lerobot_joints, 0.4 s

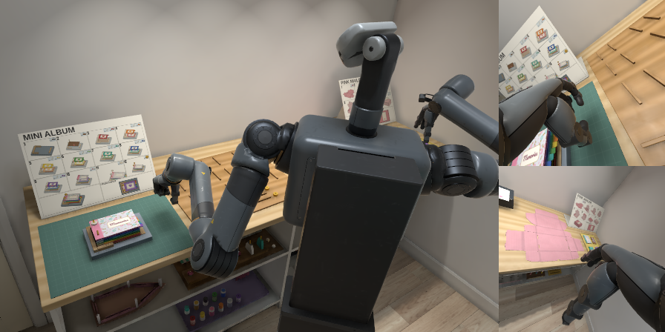R joints 27 79 -12 130 65 -82 50, 538 -282 338, 0 0 -100, 100 0 0, 96, tips 17 -13 122, 29 106 123, 6 107 125, -18 107 121. L joints -46 13 29 133 13 -66 33, 224 556 77, -1 1 -100, -60 -80 0, 17, tips 17 -23 108, 26 -69 109, 6 -44 75, -13 -40 67. Torso joints 720. Base. Camera -700 115 847, 84 15 -52, 21 -97 7
{"right_j1.pos": 27.0, "right_j2.pos": 79.4, "right_j3.pos": -12.0, "right_j4.pos": 129.8, "right_j5.pos": 64.5, "right_j6.pos": -81.6, "right_j7.pos": 49.7, "right_grip.pos": 100, "right_thumb_x.pos": 16.8, "right_thumb_y.pos": -12.7, "right_thumb_z.pos": 121.9, "right_index_x.pos": 29.1, "right_index_y.pos": 106.0, "right_index_z.pos": 123.5, "right_middle_x.pos": 5.6, "right_middle_y.pos": 107.0, "right_middle_z.pos": 124.6, "right_ring_x.pos": -18.0, "right_ring_y.pos": 106.8, "right_ring_z.pos": 121.1, "left_j1.pos": -45.7, "left_j2.pos": 13.0, "left_j3.pos": 29.2, "left_j4.pos": 133.1, "left_j5.pos": 13.4, "left_j6.pos": -65.5, "left_j7.pos": 33.2, "left_grip.pos": 18, "left_thumb_x.pos": 17.2, "left_thumb_y.pos": -23.0, "left_thumb_z.pos": 108.0, "left_index_x.pos": 26.0, "left_index_y.pos": -69.3, "left_index_z.pos": 109.3, "left_middle_x.pos": 5.6, "left_middle_y.pos": -43.8, "left_middle_z.pos": 74.6, "left_ring_x.pos": -13.1, "left_ring_y.pos": -40.3, "left_ring_z.pos": 66.7, "t1.pos": 719.8, "forward.pos": 0.0, "left.pos": 0.0, "turn_left.pos": 0.0}

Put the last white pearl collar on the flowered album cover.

{"right_j1.pos": 26.9, "right_j2.pos": 79.5, "right_j3.pos": -11.9, "right_j4.pos": 129.9, "right_j5.pos": 64.5, "right_j6.pos": -81.6, "right_j7.pos": 49.7, "right_grip.pos": 100, "right_thumb_x.pos": 16.8, "right_thumb_y.pos": -12.7, "right_thumb_z.pos": 121.9, "right_index_x.pos": 29.1, "right_index_y.pos": 105.9, "right_index_z.pos": 123.5, "right_middle_x.pos": 5.6, "right_middle_y.pos": 107.0, "right_middle_z.pos": 124.6, "right_ring_x.pos": -18.0, "right_ring_y.pos": 106.8, "right_ring_z.pos": 121.1, "left_j1.pos": -39.4, "left_j2.pos": 12.4, "left_j3.pos": 15.2, "left_j4.pos": 135.0, "left_j5.pos": 0.1, "left_j6.pos": -70.6, "left_j7.pos": 38.8, "left_grip.pos": 18, "left_thumb_x.pos": 17.2, "left_thumb_y.pos": -22.8, "left_thumb_z.pos": 108.0, "left_index_x.pos": 26.5, "left_index_y.pos": -69.4, "left_index_z.pos": 109.2, "left_middle_x.pos": 5.6, "left_middle_y.pos": -43.8, "left_middle_z.pos": 74.7, "left_ring_x.pos": -13.3, "left_ring_y.pos": -40.5, "left_ring_z.pos": 66.6, "t1.pos": 719.8, "forward.pos": 0.0, "left.pos": 0.0, "turn_left.pos": 0.0}
